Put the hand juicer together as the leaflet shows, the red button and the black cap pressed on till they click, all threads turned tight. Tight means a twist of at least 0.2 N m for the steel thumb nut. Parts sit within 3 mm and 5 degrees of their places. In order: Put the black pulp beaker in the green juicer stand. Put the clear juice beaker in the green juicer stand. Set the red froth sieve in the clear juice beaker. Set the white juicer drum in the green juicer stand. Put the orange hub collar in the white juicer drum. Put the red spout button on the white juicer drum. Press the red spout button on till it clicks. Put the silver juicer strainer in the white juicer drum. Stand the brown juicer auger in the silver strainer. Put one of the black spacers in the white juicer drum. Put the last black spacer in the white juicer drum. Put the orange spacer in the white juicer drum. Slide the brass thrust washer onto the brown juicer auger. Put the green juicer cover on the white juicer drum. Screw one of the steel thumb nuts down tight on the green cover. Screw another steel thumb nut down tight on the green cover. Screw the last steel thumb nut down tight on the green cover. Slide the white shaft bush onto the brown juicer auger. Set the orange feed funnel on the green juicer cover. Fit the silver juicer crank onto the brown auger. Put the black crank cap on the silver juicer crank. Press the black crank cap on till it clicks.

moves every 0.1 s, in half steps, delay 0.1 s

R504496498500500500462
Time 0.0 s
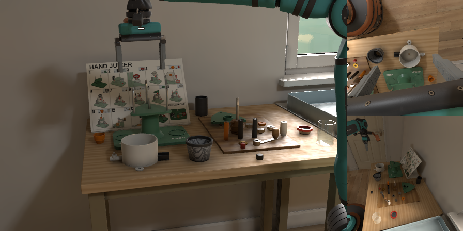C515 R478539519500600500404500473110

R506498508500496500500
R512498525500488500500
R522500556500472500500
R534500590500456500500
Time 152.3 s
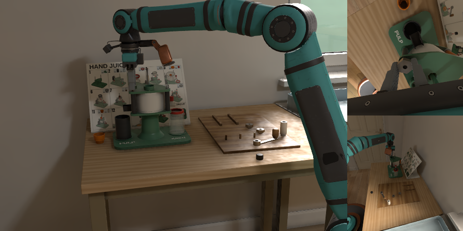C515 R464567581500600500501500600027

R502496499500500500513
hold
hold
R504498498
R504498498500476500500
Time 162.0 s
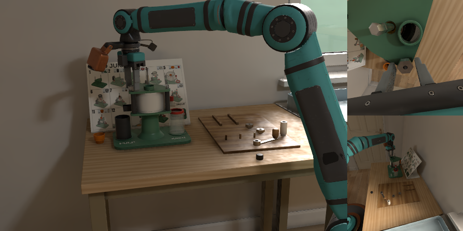C515 R464567582500600500570500428040

R502496499500348500500
R502496499500352500500
R504496498500370500500
R502498499500394500500
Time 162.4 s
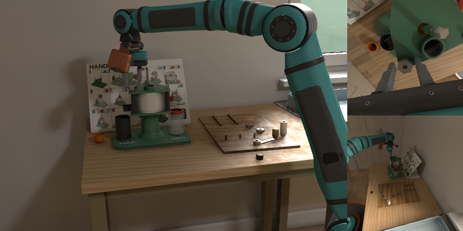C515 R464566582500600500599500513040

R502496499499432498500
R502496499499464498500
hold
hold
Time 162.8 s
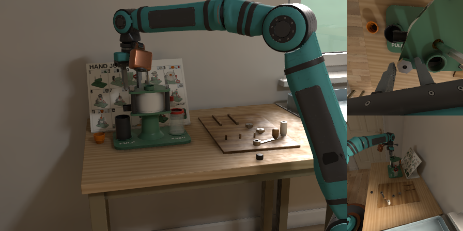C515 R464566582500600500588500548040

R504496498
R504496498501500502479
hold
hold
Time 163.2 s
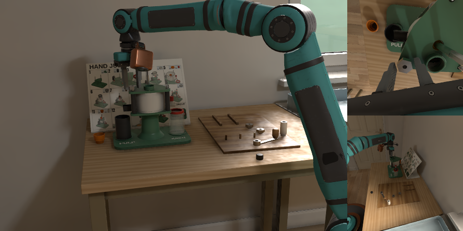C515 R464566582500600500587500549028

hold
R504496498500508500500
R504496498500546500491
R504496498500592500500
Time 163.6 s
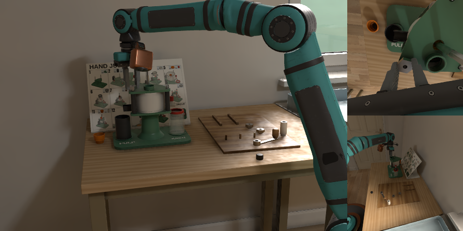C515 R463566581500600500590500544027

R504496498500628500500
R504496498500644500500
R504496498500650500500
R504496498500652500500
